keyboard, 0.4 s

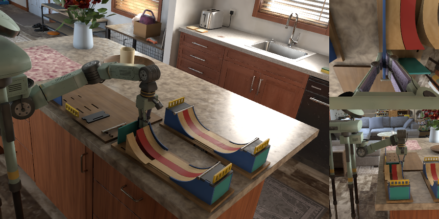R -10 751 1287, 0 100 -1, -68 -1 -74, 5. Base. Camera 837, 5 46 89, 99 -10 0

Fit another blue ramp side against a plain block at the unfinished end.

> a1 f2 s1 x5
